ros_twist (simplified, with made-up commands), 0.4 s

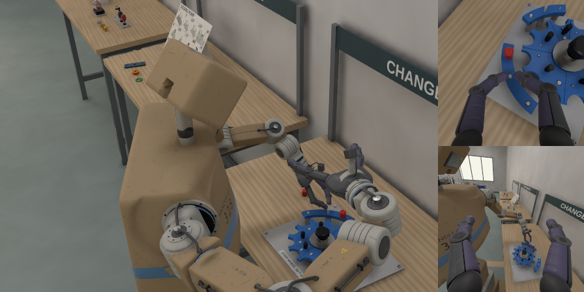R 321 -85 638, -29 95 -7, 96 29 2, 126, tips 0 -74 146, 0 74 147. L 414 412 98, 53 -36 -77, -56 -83 0, 10, tips 0 14 146, 0 -13 147. Base. Camera 144 -1128 1365, -4 84 -55, 100 0 -7

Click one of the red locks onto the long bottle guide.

right_twist: {linear: {x: 0.000, y: 0.000, z: 0.000}, angular: {x: 0.00, y: 0.00, z: 0.00}}
right_gripper: {position: 0.126}
right_thumb: {thumb_x: 0.000, thumb_y: 0.000, thumb_z: 0.000}
right_index: {index_x: 0.000, index_y: 0.000, index_z: 0.000}
left_twist: {linear: {x: 0.027, y: -0.016, z: 0.045}, angular: {x: -0.05, y: -0.09, z: 0.10}}
left_gripper: {position: 0.020}
left_thumb: {thumb_x: 0.000, thumb_y: 0.015, thumb_z: -0.002}
left_index: {index_x: 0.000, index_y: -0.016, index_z: -0.001}
cmd_vel: {linear: {x: 0.000, y: 0.000}, angular: {z: 0.000}}
